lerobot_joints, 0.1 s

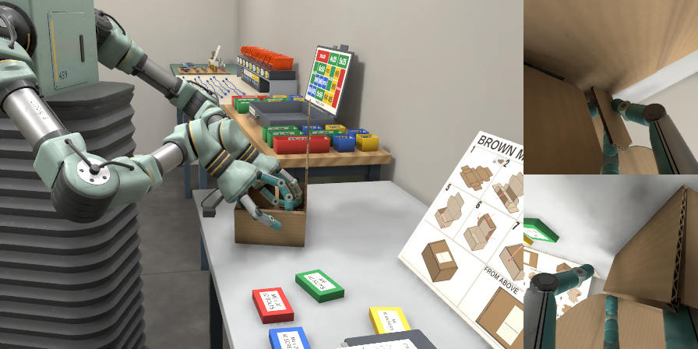R joints 46 25 -68 107 36 -98 13, 585 -89 68, 75 2 -66, 3 100 6, 48, tips 0 -34 147, 28 16 146, -26 17 145. L joints 49 30 -77 100 32 -87 13, 604 138 28, 75 4 -66, -4 100 2, 0, tips 0 9 145, 4 -4 145, -6 -4 146. Torso joints 363. Base. Camera 703 -1127 478, -14 95 -29, 99 15 2
{"right_j1.pos": 45.6, "right_j2.pos": 25.3, "right_j3.pos": -68.4, "right_j4.pos": 107.1, "right_j5.pos": 36.2, "right_j6.pos": -97.6, "right_j7.pos": 13.2, "right_grip.pos": 34, "right_thumb_x.pos": 0.0, "right_thumb_y.pos": -33.7, "right_thumb_z.pos": 146.9, "right_index_x.pos": 27.9, "right_index_y.pos": 16.0, "right_index_z.pos": 146.4, "right_middle_x.pos": -25.7, "right_middle_y.pos": 16.5, "right_middle_z.pos": 145.4, "left_j1.pos": 48.8, "left_j2.pos": 29.7, "left_j3.pos": -76.7, "left_j4.pos": 100.0, "left_j5.pos": 31.8, "left_j6.pos": -87.5, "left_j7.pos": 12.8, "left_grip.pos": 0, "left_thumb_x.pos": 0.0, "left_thumb_y.pos": 8.5, "left_thumb_z.pos": 144.7, "left_index_x.pos": 3.8, "left_index_y.pos": -4.2, "left_index_z.pos": 145.0, "left_middle_x.pos": -5.5, "left_middle_y.pos": -4.4, "left_middle_z.pos": 145.8, "t1.pos": 363.2, "forward.pos": 0.0, "left.pos": 0.0, "turn_left.pos": 0.0}

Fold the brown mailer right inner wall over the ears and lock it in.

{"right_j1.pos": 45.3, "right_j2.pos": 25.4, "right_j3.pos": -68.6, "right_j4.pos": 105.8, "right_j5.pos": 35.9, "right_j6.pos": -96.9, "right_j7.pos": 13.0, "right_grip.pos": 24, "right_thumb_x.pos": 0.0, "right_thumb_y.pos": -33.8, "right_thumb_z.pos": 146.9, "right_index_x.pos": 20.3, "right_index_y.pos": 6.1, "right_index_z.pos": 142.8, "right_middle_x.pos": -22.0, "right_middle_y.pos": 10.7, "right_middle_z.pos": 144.4, "left_j1.pos": 48.5, "left_j2.pos": 29.5, "left_j3.pos": -77.2, "left_j4.pos": 98.5, "left_j5.pos": 32.1, "left_j6.pos": -86.7, "left_j7.pos": 12.5, "left_grip.pos": 23, "left_thumb_x.pos": 0.0, "left_thumb_y.pos": -15.1, "left_thumb_z.pos": 128.2, "left_index_x.pos": -25.0, "left_index_y.pos": 14.7, "left_index_z.pos": 116.3, "left_middle_x.pos": 25.4, "left_middle_y.pos": 15.1, "left_middle_z.pos": 115.7, "t1.pos": 362.8, "forward.pos": 0.0, "left.pos": 0.0, "turn_left.pos": 0.0}
